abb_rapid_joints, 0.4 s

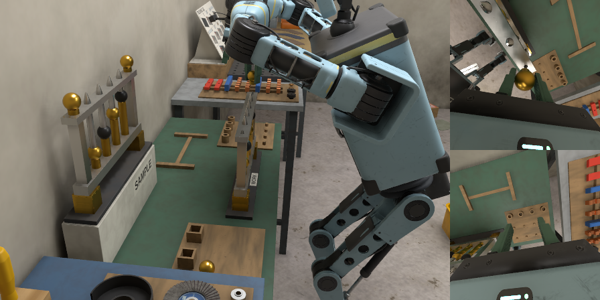R joints 149 59 -105 107 100 -90 45, 504 -326 312, 21 -1 -98, 1 -100 1, 51. L joints 138 -3 -87 90 -69 92 -40, 379 -101 303, 0 0 -100, 72 -69 0, 36. Torso joints 406. Base. Camera 264 1311 718, 13 -89 -44, -99 -15 0
T_ROB_R: MoveAbsJ [148.5,59.5,-104.9,106.9,99.8,-89.7,45.1], vmax, fine, tool0;
T_ROB_R: g_MoveTo 51.4;
T_ROB_L: MoveAbsJ [137.9,-2.7,-87.0,90.4,-69.0,91.8,-39.7], vmax, fine, tool0;
T_ROB_L: g_MoveTo 36.4;
Set_torso [405.9];
Set_base [0.0,0.0,0.0];

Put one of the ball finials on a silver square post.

T_ROB_L: MoveAbsJ [136.7,-3.0,-87.9,91.2,-70.4,90.4,-39.4], vmax, fine, tool0;
T_ROB_L: g_MoveTo 0.2;
